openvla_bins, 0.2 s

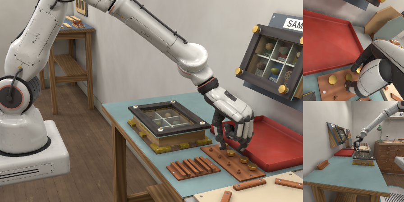R 247 137 1159, -1 94 33, 93 14 -35, 17, tips 21 39 177, 22 93 178, 9 62 106, -14 57 94, -30 55 85. Base. Camera 555, 1 -94 -33

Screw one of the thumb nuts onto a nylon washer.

128 137 131 128 128 128 32 128 128 128 128 128 128 128 128 128 128 128 128 128 128 128 128 128 128
